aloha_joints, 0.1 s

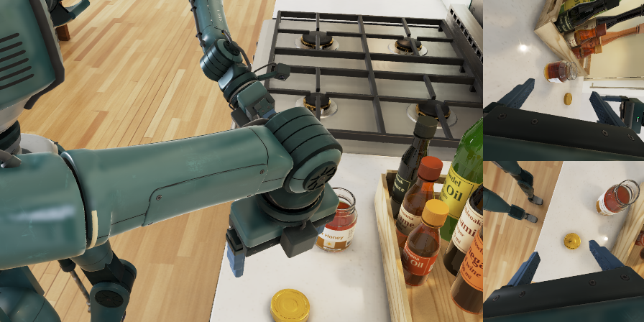R joints 104 42 -113 88 -64 71 -84, 501 -185 148, -7 26 -96, 84 54 8, 95. L joints 77 48 -101 117 17 -33 -51, 509 57 123, 65 -57 -50, 2 -64 76, 107. Torso joints 492. Camera 506 -569 595, -10 78 -62, 99 13 1
[1.345, 0.838, -1.756, 2.043, 0.299, -0.568, -0.891, 0.97, 1.823, 0.734, -1.970, 1.538, -1.118, 1.240, -1.474, 0.86, 0.492]

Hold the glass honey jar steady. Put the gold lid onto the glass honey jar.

[1.222, 0.801, -1.722, 1.964, -0.047, -0.509, -0.974, 0.97, 1.746, 0.688, -1.968, 1.417, -1.093, 1.206, -1.444, 0.84, 0.492]
